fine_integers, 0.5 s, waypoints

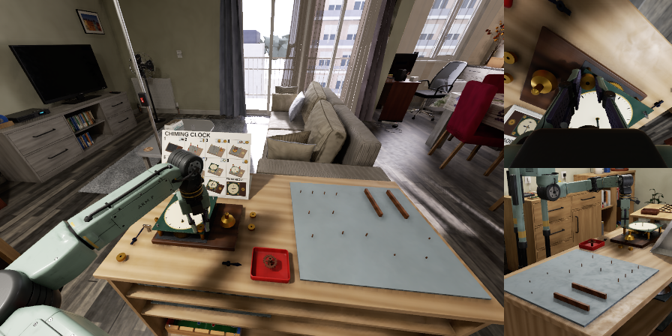R 681 91 94, 1 0 -100, -30 95 0, 24. Base. Camera 243 -14 606, 82 -13 -56, -16 -99 0
68108,9073,9448,-4757,30975,10,2403,0,0,0

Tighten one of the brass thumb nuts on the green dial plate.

68035,8935,9345,6715,30698,23,3904,-13,9,0
